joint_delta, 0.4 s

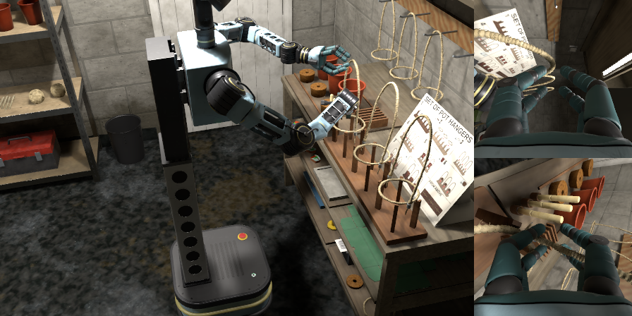R joints 47 13 -53 70 73 -48 -40, 588 80 909, 28 76 -59, 20 55 81, 20, tips 19 -19 131, 19 18 131, -19 18 131, -19 -18 131. L joints 71 50 -83 123 -13 -33 -91, 548 4 1144, 77 -64 0, 0 0 100, 19, tips 18 18 131, 19 -17 131, -19 -17 131, -19 18 131. Torso joints 722. Base. Camera -102 -1537 1931, 12 80 -59, 98 -19 -7

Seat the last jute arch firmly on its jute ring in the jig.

R500500500501500500500501t500500500i500500500m500500500r500500500 L511454497452509502494483t500491497i500513495m500514495r500486495 B500500500
